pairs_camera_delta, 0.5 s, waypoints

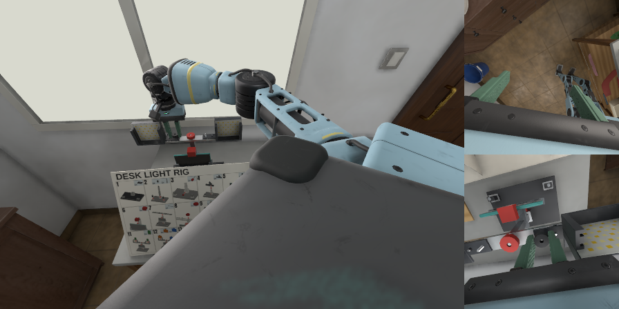R -227 -81 659, 0 72 69, -99 8 -8, 24. L -560 321 -13, 0 73 68, 66 -51 55, 110. Base. Head -49 43. Camera 1441, 0 -73 -68

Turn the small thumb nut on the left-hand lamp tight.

R: position x=-2 y=+0 z=+0 rotation rx=+0.1 ry=+45.2 rz=+42.8 grip=-8 | L: position x=+0 y=+0 z=+1 | base forward=+0 left=+1 turn_left=+0.0 | head pan=+0.8 tilt=-0.2
